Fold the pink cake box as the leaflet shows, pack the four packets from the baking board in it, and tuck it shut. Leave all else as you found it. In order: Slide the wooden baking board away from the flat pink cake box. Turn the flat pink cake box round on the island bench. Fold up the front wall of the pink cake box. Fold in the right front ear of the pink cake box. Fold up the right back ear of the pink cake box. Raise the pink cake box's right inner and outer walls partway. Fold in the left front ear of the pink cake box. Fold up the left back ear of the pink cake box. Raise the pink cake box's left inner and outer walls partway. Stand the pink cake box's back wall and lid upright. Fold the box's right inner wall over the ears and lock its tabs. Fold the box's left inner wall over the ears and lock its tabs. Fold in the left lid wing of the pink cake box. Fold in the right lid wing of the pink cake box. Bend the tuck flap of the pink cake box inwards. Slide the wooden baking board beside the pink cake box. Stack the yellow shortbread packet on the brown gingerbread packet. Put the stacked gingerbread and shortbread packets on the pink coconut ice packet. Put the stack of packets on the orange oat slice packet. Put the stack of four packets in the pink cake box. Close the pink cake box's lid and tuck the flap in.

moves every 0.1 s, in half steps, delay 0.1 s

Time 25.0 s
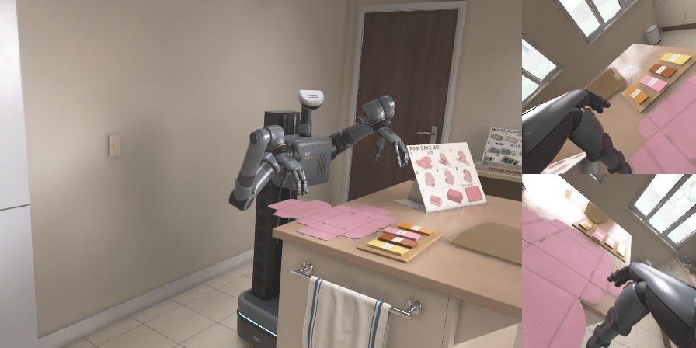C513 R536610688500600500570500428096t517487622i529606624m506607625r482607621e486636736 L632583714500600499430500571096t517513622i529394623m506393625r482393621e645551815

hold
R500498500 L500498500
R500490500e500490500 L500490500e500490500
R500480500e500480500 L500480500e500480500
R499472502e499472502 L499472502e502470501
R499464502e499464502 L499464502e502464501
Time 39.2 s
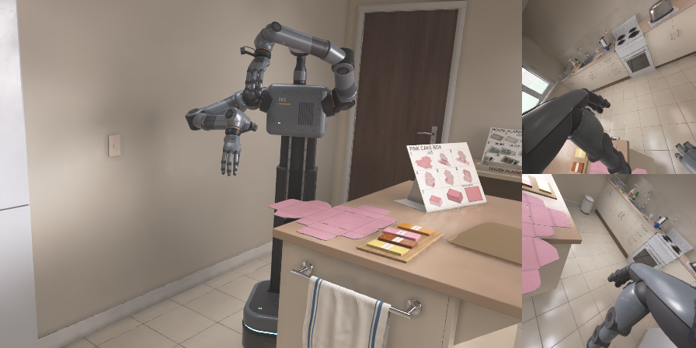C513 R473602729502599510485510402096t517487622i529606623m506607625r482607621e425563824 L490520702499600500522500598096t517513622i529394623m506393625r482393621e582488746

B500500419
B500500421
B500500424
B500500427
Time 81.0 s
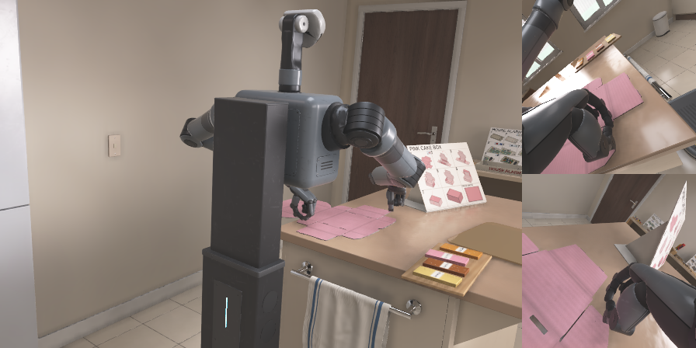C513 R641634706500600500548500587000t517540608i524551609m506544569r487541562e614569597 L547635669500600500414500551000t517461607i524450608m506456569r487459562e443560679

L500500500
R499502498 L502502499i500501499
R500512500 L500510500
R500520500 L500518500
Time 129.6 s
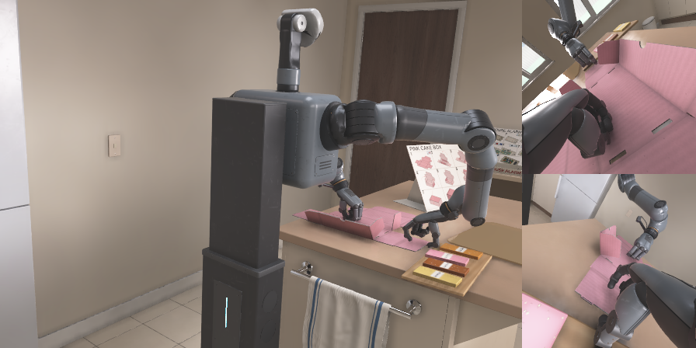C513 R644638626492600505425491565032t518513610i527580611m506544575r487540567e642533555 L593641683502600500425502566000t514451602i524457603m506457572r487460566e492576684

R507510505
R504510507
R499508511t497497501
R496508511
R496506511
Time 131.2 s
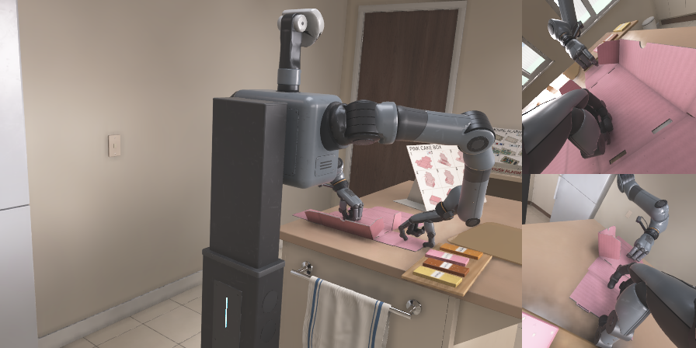C513 R641639629491599505425490565032t518513610i527580611m506544575r487540567e642534556 L593641683502600500425502566000t514451602i524457603m506457572r487460566e492576684

R499510508t499499500
R499508508t499499501
hold
hold
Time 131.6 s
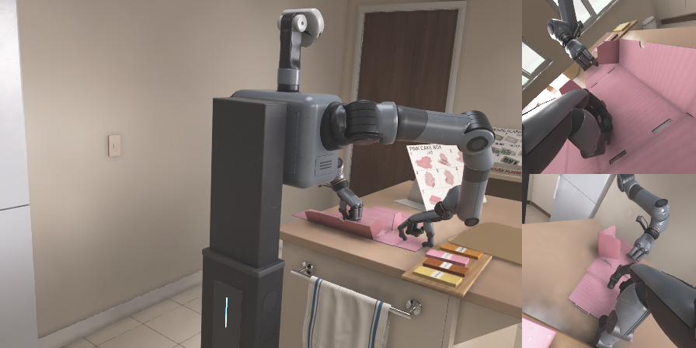C513 R641639629491600505425490565033t518512610i527580611m506544575r487540567e642534556 L593641683502600500425502566000t514451602i524457603m506457572r487460566e492576684

hold
R502510506t499500501
R501508507
R498508510t498500501
R498508510
R498508507
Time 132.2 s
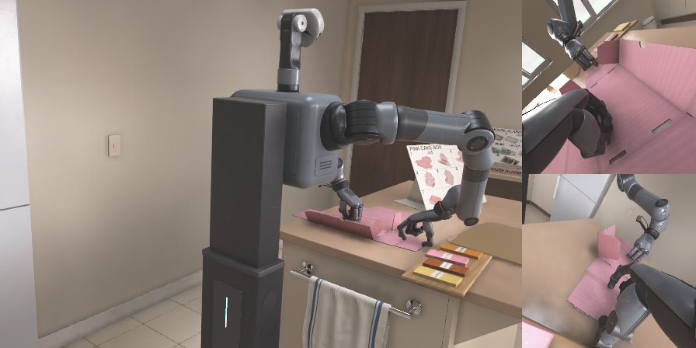C513 R640638630492600505425490565033t517512610i527580611m506544575r487540567e642534557 L593641683502600500425502566000t514451602i524457603m506457572r487460566e492576684

Rt499500501
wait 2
R502508506
R499508508
R498508510t500500501
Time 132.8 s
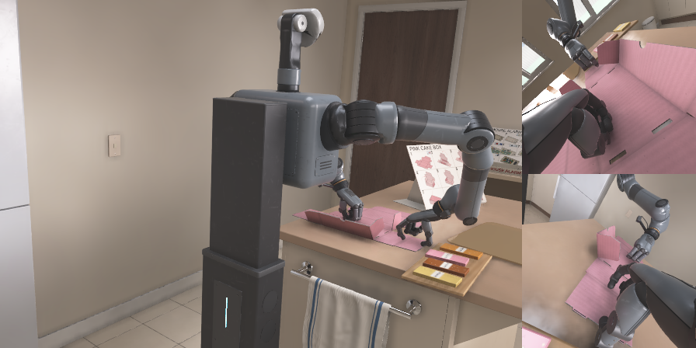C513 R639638630492600505425490565033t517512610i527580611m506544575r487540567e642534557 L593641683502600500425502566000t514451602i524457603m506457572r487460566e492576684

R498508510
hold
hold
hold
R511484498t500501500
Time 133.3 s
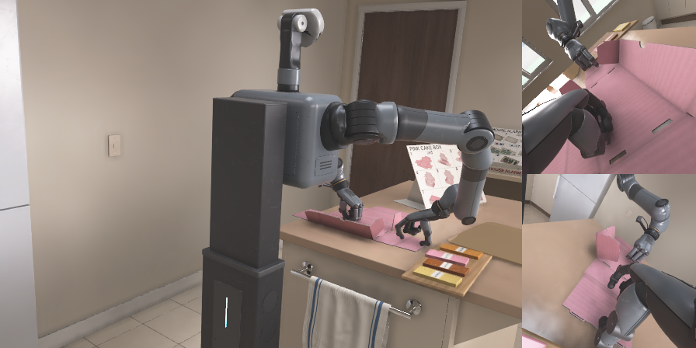C513 R639638631492600505425490565033t517512611i527580611m506544575r487540567e642534557 L593641683502600500425502566000t514451602i524457603m506457572r487460566e492576684

R519470489
R530490479
R533518477
R524522487
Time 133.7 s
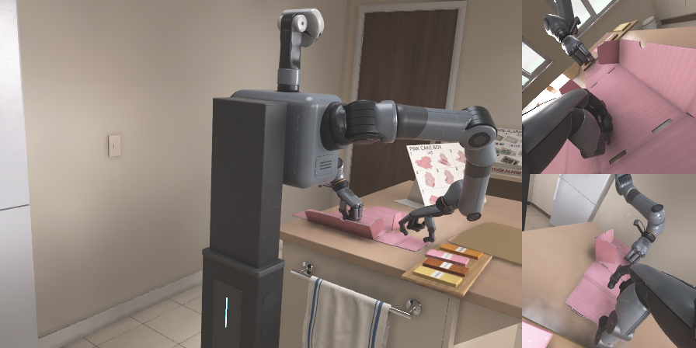C513 R643635627491599505425490565032t517513611i527580611m506544575r487540567e642532554 L593641683502600500425502566000t514451602i524457603m506457572r487460566e492576684

hold
hold
hold
hold
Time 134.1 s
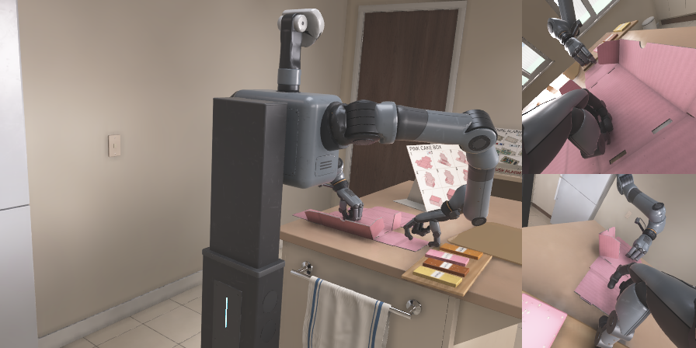C513 R644637626491599505425490565032t517513611i527580611m506544575r487540567e642533554 L593641683502600500425502566000t514451602i524457603m506457572r487460566e492576684

R504510505
R504518507
R504520507
R505520503
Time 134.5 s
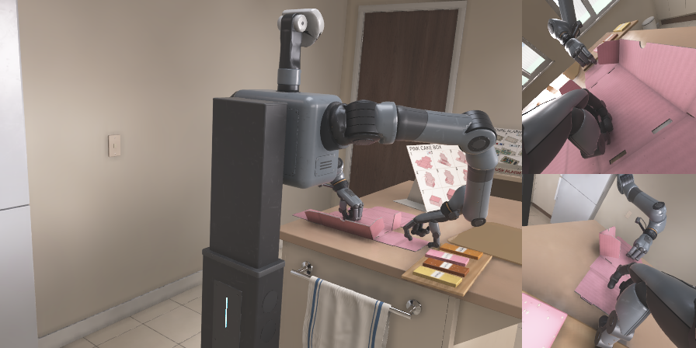C513 R644638626491599505425490565032t517513610i527580611m506544575r487540567e642534554 L593641683502600500425502566000t514451602i524457603m506457572r487460566e492576684

R506518500
R506514500t500499500
hold
hold
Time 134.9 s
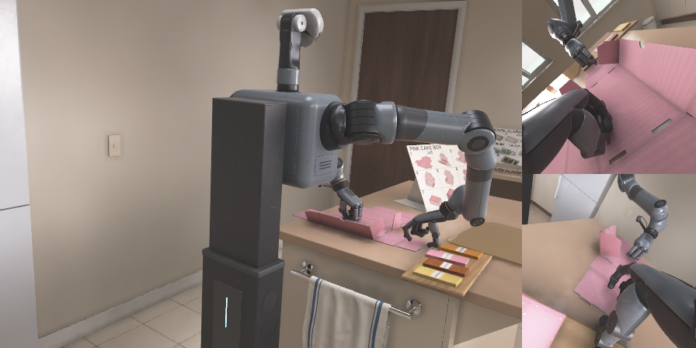C513 R644638627492600505425491565032t517513609i527580611m506544575r487540567e642534555 L593641683502600500425502566000t514451602i524457603m506457572r487460566e492576684

R505512503t500499501
R502510506
R498510507
R495510510t500499501
R496508511
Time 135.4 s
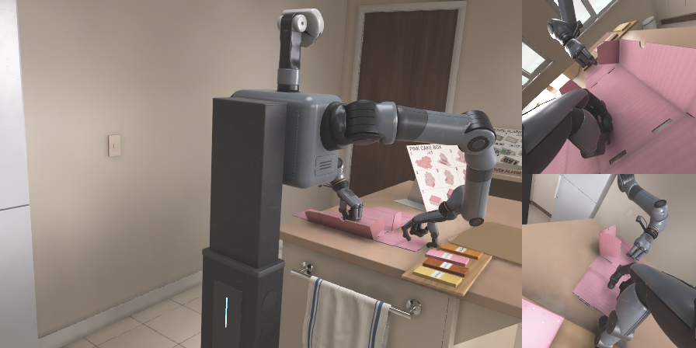C513 R643638627492600505425491565033t517512610i527580611m506544575r487540567e642534555 L593641683502600500425502566000t514451602i524457603m506457572r487460566e492576684

R496506511
R496506511
R497506508t500501500
R501506507
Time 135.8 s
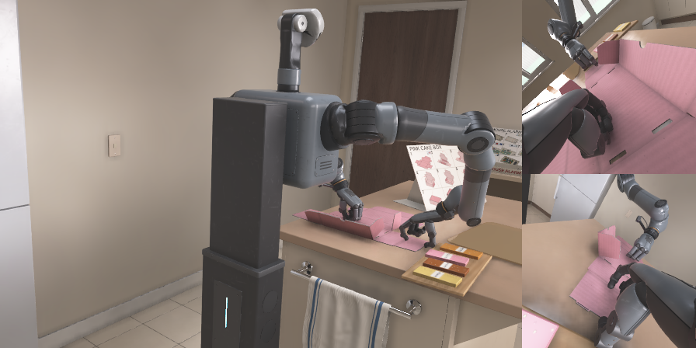C513 R641639629491599505425490565034t517512611i527580611m506544575r487540567e642534556 L593641683502600500425502566000t514451602i524457603m506457572r487460566e492576684

R502506506
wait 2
Rt500501499
R502506506
R501508507
R499508508
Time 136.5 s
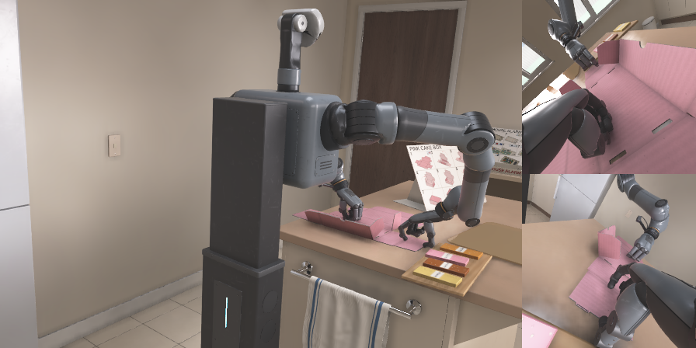C513 R641639629491599505425490565033t517512610i527580611m506544575r487540567e642535556 L593641683502600500425502566000t514451602i524457603m506457572r487460566e492576684

R498508510
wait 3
R497508508t500503499
hold
R495506510
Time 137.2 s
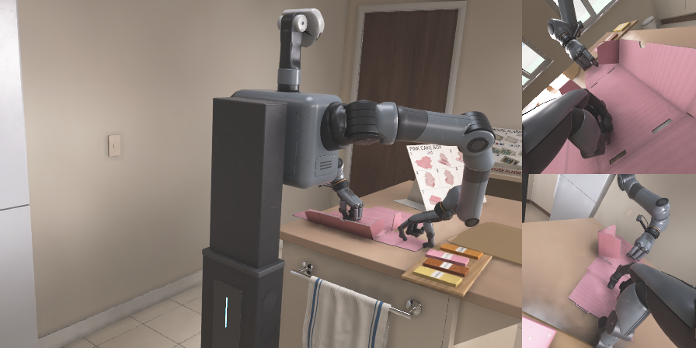C513 R641639629492600505425491566034t517511610i527580611m506544575r487540567e642535556 L593641683502600500425501566000t514452602i524457603m506457572r487460566e492576684

R495506512
Rt500504499
Lt504506505m500499502r500500501
hold
Rt499505499
R502502506498500501500
R499498508 Lt504504505
R495494512501498502500
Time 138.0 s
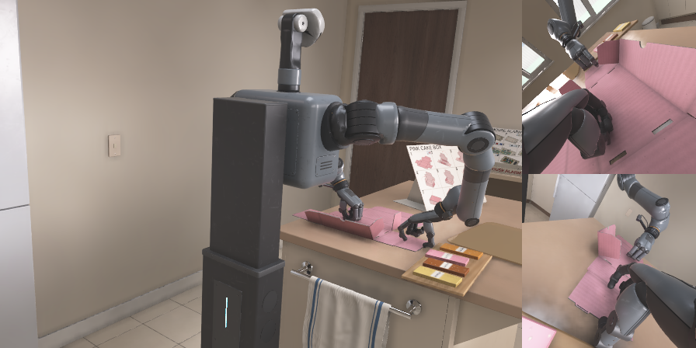C513 R641639629492600505425491566033t517512610i527580611m506544575r487540567e642534556 L593641683502600500425501566000t514452602i524457603m506456573r487460567e492576684

R493486514
R493480514t500505498
R492474515t500506498
R492472515
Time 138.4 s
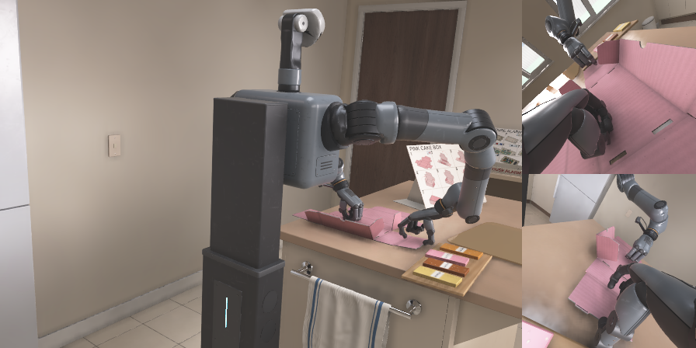C513 R641635630492600505425491565034t517511611i527580611m506544575r487540567e642531555 L593641683502600500425501566000t514452602i524457603m506456573r487460567e492576684

R490472516
R490474516t499506498
R490474516 Lt504505505m500500502
R493478514498500504500t500503499i500499499
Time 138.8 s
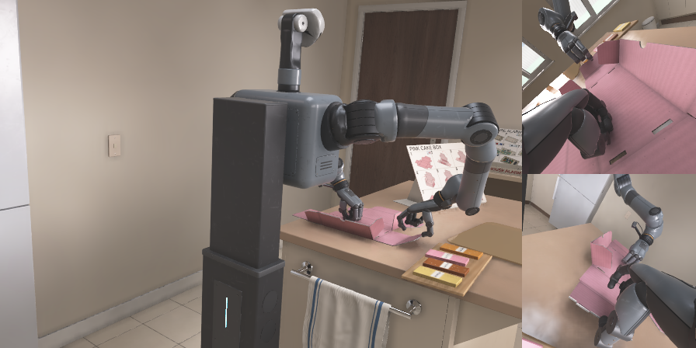C513 R639628631492600506425490565032t517513610i527580611m506544575r487540567e642527553 L593641683502600500425502566000t514452602i524457603m506456573r487460567e492576684

R505490503494500508500t500503500i500497499m500500499r500500499
R519506494489498509500t501504500i500496499m500500497r500500497
R528512486487498509500t501503500i500495499 Lt504506506
R528516484487500509500t500498500i500502500m500500501r500500501
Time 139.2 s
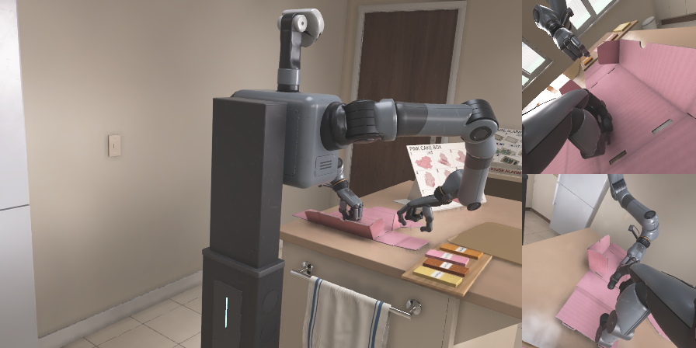C513 R640627630487599500425490565027t517517609i527576610m506544573r487540565e642527556 L593641683502600500425502566000t514452602i524457603m506457573r487460567e492576683

R521530490492502507500t500500498i500500498m500500502r500500502 L493540501
R511546498t499497499i500503499m500500502r500500502
R508552503498500501500m500500501
R505550503t500498500
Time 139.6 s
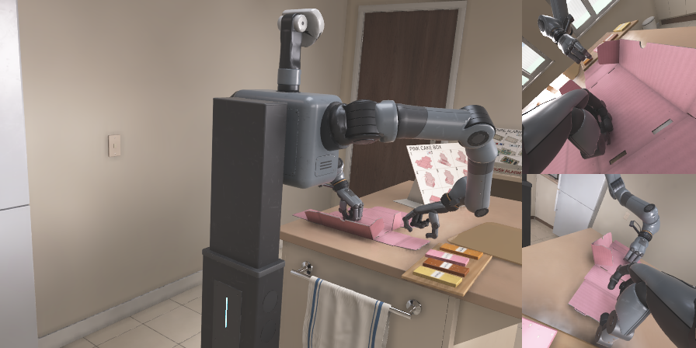C513 R643633627484599496426490566028t517516608i527577609m506544574r487540566e642534559 L593641683502600500425502566000t514452602i524457603m506457573r487460567e492576683

R501536507
R498520510
R495510512
R493508514t499501500
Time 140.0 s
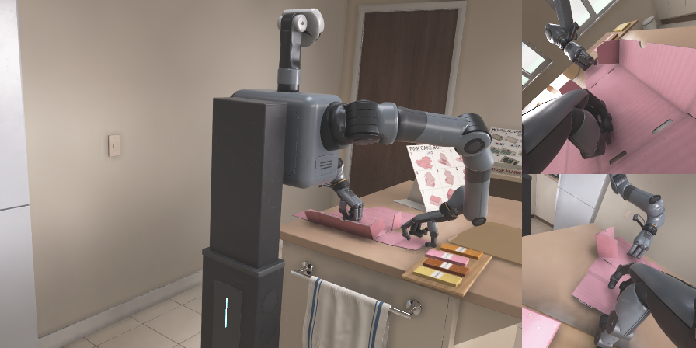C513 R642639628484599496426491566031t518514608i527578609m506544575r487540566e641536560 L593641683502600500425502566000t514452602i524457603m506457573r487460567e492576684

R493502514 L493540501
R498494510
R498486510t499502499
R498480510
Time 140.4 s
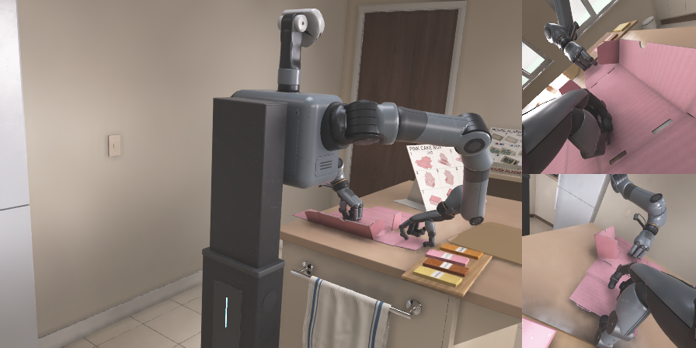C513 R641638629484599495426491566031t517513609i527578609m506544575r487540566e642535560 L593641683502600500425501566000t514452602i524457603m506457573r487460567e492576684

R496474511t500503498e502476499
R495470512t500503498
R492460515
R486450520
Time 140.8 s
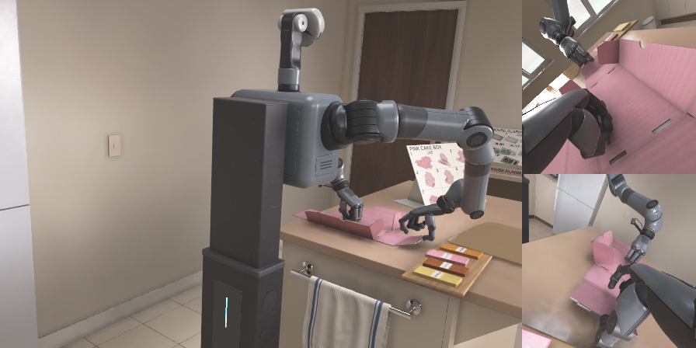C513 R640631630484599496426491567030t517515608i527578609m506544575r487540566e642530559 L593641683502600500425502566000t514452602i524457603m506457573r487460567e492576684

R480442526501498504500
R474440531504500507500
R466440537505500509500
R459444544508500509500
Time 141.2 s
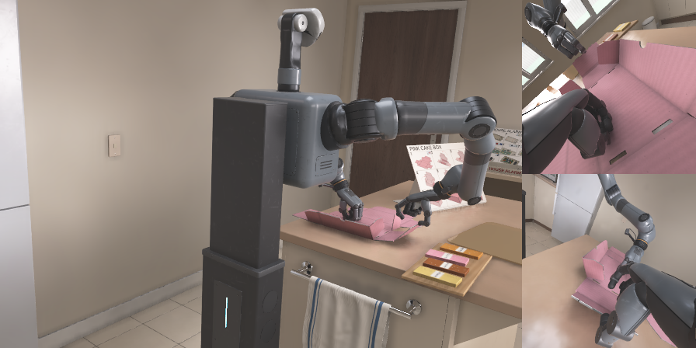C513 R635618634481598498426487566029t517516608i527578609m506544575r487540566e641523557 L593641683502600500425502566000t514452602i524457603m506457573r487460567e492576683

R453454549508502509500
R448464553505502509500t500499500
R442478558e496488532
R439490561
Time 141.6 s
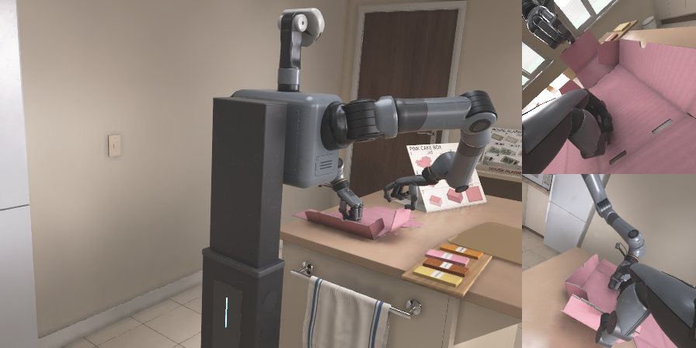C513 R625609643476597503428480566028t517516607i527578609m506544575r487540566e641521558 L593641683502600500425502566000t514452602i524457603m506457573r487460567e492576683

R440502560504502507500
R444510557510502512500
R455516549513502515500t500499500
R466516540512504514500
